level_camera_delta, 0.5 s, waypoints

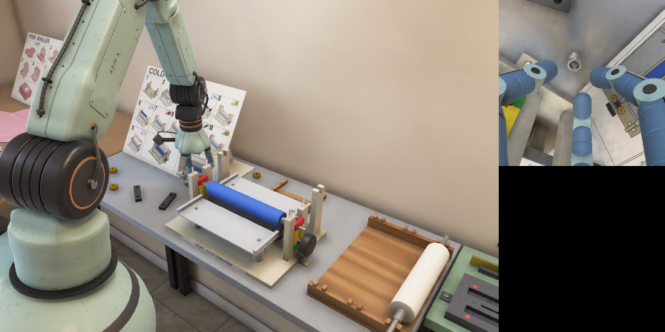R -153 588 981, 0 100 1, 49 -1 87, 28, tips 0 -33 147, 15 9 147, -14 9 147. Base. Camera 644, 0 49 87, 100 0 0

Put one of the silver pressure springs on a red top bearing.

R499513499499500500498t500500500i499499500m501499500
